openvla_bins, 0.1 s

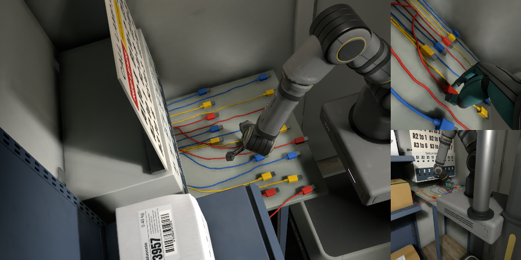R 153 37 1165, 16 52 84, -17 -82 54, 4, tips 13 27 104, 13 52 105, 5 37 56. Base. Camera 1883, -17 -52 -84

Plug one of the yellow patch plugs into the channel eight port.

129 128 128 128 128 128 44 128 127 128 128 129 128 128 128 128 128 128 128
